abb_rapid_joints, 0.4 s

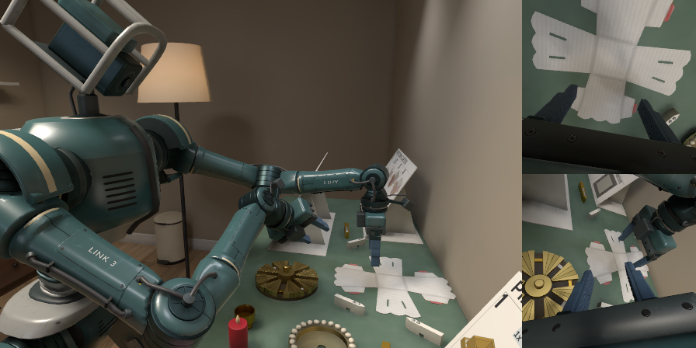R joints 58 2 -75 97 -156 58 -10, 463 210 964, 53 66 -53, 75 -7 66, 48. L joints 64 27 -43 53 -129 98 13, 613 301 882, 4 -1 -100, -1 -100 1, 92. Torso joints 387. Base. Camera 526 -577 1291, -24 95 -22, 97 24 -1
T_ROB_R: MoveAbsJ [58.2,1.5,-74.8,96.7,-156.5,58.2,-10.3], vmax, fine, tool0;
T_ROB_R: g_MoveTo 47.9;
T_ROB_L: MoveAbsJ [63.8,26.6,-43.4,53.1,-129.4,97.7,12.6], vmax, fine, tool0;
T_ROB_L: g_MoveTo 92.0;
Set_torso [386.9];
Set_base [0.0,0.0,0.0];

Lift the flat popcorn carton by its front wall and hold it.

T_ROB_R: MoveAbsJ [57.3,-2.2,-78.8,87.0,-157.4,52.9,-14.0], vmax, fine, tool0;
T_ROB_L: MoveAbsJ [65.0,24.7,-44.8,47.3,-130.3,96.6,10.9], vmax, fine, tool0;
Set_base [-0.1,0.1,0.0];
